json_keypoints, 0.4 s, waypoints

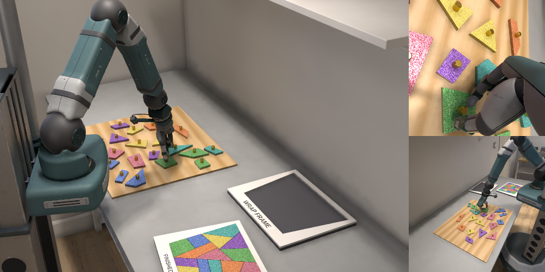R 332 364 33, 6 -35 -93, 25 91 -32, 13, tips 18 14 125, 20 43 118, 5 40 64. Base. Camera 302 -1335 985, 8 88 -46, 99 -11 -4
{"arm": {"points": [324.4, 405.7, 144.9, 328.1, 348.9, 38.0, 336.2, 378.7, 27.5], "thumb": [18.1, 14.1, 125.0], "index": [19.8, 43.4, 118.0], "middle": [5.2, 40.0, 64.3]}, "base": [0.0, 0.0, 0.000]}

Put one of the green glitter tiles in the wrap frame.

{"arm": {"points": [324.2, 405.5, 137.8, 327.8, 348.9, 30.8, 335.9, 378.6, 20.3], "thumb": [18.2, 13.8, 125.0], "index": [19.8, 43.2, 117.9], "middle": [5.2, 40.0, 64.2]}}
